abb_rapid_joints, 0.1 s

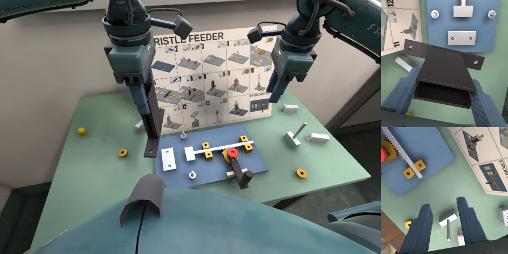R joints 81 65 -64 114 -86 108 -21, 400 -300 981, 0 0 -100, 94 -34 0, 32. L joints 107 19 -88 99 -72 95 -22, 401 18 1023, 0 0 -100, -97 23 0, 61. Torso joints 334. Base. Head -12 50. Camera 105 -16 1257, 63 -13 -77, -21 -98 0
T_ROB_R: MoveAbsJ [81.0,64.6,-63.6,113.8,-86.0,108.4,-21.0], vmax, fine, tool0;
T_ROB_R: g_MoveTo 32.3;
T_ROB_L: MoveAbsJ [107.3,18.7,-87.8,98.8,-72.4,95.2,-22.2], vmax, fine, tool0;
T_ROB_L: g_MoveTo 61.2;
Set_torso [333.7];
Set_base [0.0,0.0,0.0];
Set_head [-12.1,49.9];

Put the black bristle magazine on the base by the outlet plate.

T_ROB_R: MoveAbsJ [81.0,64.7,-63.5,113.9,-86.0,108.4,-20.9], vmax, fine, tool0;
T_ROB_L: MoveAbsJ [109.2,11.8,-87.1,97.4,-70.5,94.3,-9.6], vmax, fine, tool0;
T_ROB_L: g_MoveTo 51.2;
Set_base [-0.1,-0.1,0.0];
